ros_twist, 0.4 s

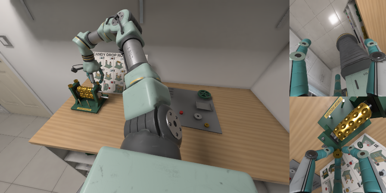R 444 -611 165, 1 1 -100, 29 -96 -1, 26, tips 0 -20 147, 18 11 147, -18 10 147. L 453 11 433, 0 0 -100, 0 -100 0, 142, tips 0 82 147, 71 -41 147, -71 -41 147. Base. Head -80 42. Camera 41 -85 580, 13 -73 -67, -98 -18 0

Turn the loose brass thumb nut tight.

right_twist: {linear: {x: 0.001, y: -0.002, z: -0.001}, angular: {x: 0.00, y: 0.02, z: -0.57}}
right_gripper: {position: 0.005}
right_thumb: {thumb_x: 0.000, thumb_y: 0.016, thumb_z: -0.014}
right_index: {index_x: -0.022, index_y: -0.015, index_z: -0.019}
right_middle: {middle_x: 0.022, middle_y: -0.014, middle_z: -0.018}
left_twist: {linear: {x: 0.000, y: 0.000, z: 0.000}, angular: {x: 0.00, y: 0.00, z: 0.00}}
left_gripper: {position: 0.142}
left_thumb: {thumb_x: 0.000, thumb_y: 0.000, thumb_z: 0.000}
left_index: {index_x: 0.000, index_y: 0.000, index_z: 0.000}
left_middle: {middle_x: 0.000, middle_y: 0.000, middle_z: 0.000}
cmd_vel: {linear: {x: 0.000, y: 0.000}, angular: {z: 0.000}}
head: {pan: 0.00, tilt: 0.00}
